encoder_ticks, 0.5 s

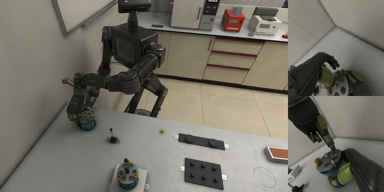R joints 13 7 -40 93 -4 -22 89, 515 86 37, 30 88 -36, 95 -28 13, 72, tips 15 10 125, 21 103 125, 4 91 126, -13 93 122, -27 93 108. L joints 93 20 -104 93 55 -84 105, 554 70 110, 1 -1 -100, -90 -43 0, 24, tips 14 -28 124, 24 -67 125, 6 -67 125, -10 -41 66, -22 -39 60. Torso joints 453. Base. Camera 726 740 824, -54 -49 -69, -68 73 1
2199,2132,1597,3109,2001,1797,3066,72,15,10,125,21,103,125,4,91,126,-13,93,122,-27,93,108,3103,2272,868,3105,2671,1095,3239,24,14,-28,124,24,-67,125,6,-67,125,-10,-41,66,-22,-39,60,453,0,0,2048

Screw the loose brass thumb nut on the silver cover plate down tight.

2199,2133,1597,3113,2000,1793,3064,57,15,35,122,22,92,128,3,81,124,-13,91,122,-27,93,108,3045,2060,930,2728,2845,785,3659,24,15,-28,124,24,-67,125,6,-66,125,-10,-41,65,-21,-39,60,452,0,0,2048
